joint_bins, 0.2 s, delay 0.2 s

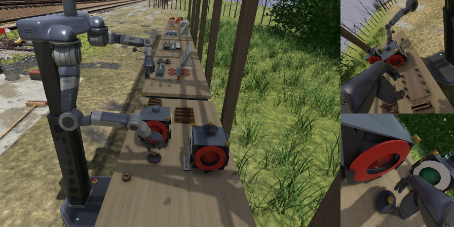R joints 76 13 -80 83 33 -53 -35, 468 -186 75, 0 0 -100, 87 50 0, 44, tips 15 17 124, 24 76 125, 6 76 125, -10 40 66, -21 39 60. L joints 90 80 -95 91 117 -79 -84, 363 362 302, 0 0 -100, -16 99 0, 34, tips 15 -22 125, 24 -71 125, 7 -72 125, -10 -40 66, -22 -39 60. Torso joints 820. Base. Camera 553 -1158 841, 0 87 -48, 100 3 5

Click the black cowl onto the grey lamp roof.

127 128 128 126 129 129 127 116 128 128 128 128 128 128 128 128 128 128 128 128 128 128 128 129 127 128 127 128 128 128 91 128 128 128 128 128 128 128 128 128 128 128 128 128 128 128 128 128 128 128
